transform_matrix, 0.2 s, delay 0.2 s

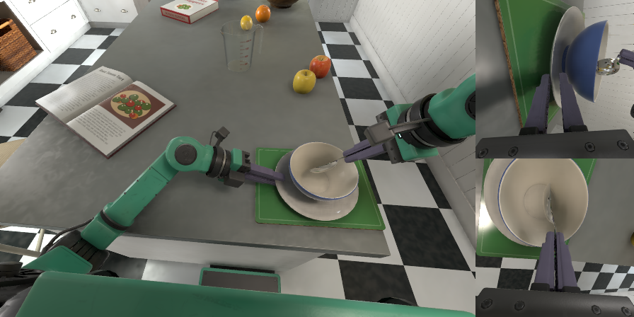R 378 -210 119, 31 16 -94, 92 21 34, 2. L 360 -71 30, 7 -88 -47, 7 -46 88, 13. Camera 124 5 453, 56 5 -82, 8 -100 0
right matrix: -0.250 0.917 0.310 0.378 0.965 0.208 0.161 -0.210 0.083 0.339 -0.937 0.119; gripper: 0.002
left matrix: 0.995 0.070 0.068 0.360 0.093 -0.464 -0.881 -0.071 -0.030 0.883 -0.468 0.030; gripper: 0.013

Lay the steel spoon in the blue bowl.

right matrix: -0.440 0.779 0.447 0.385 0.898 0.368 0.242 -0.210 0.025 0.508 -0.861 0.095; gripper: 0.000
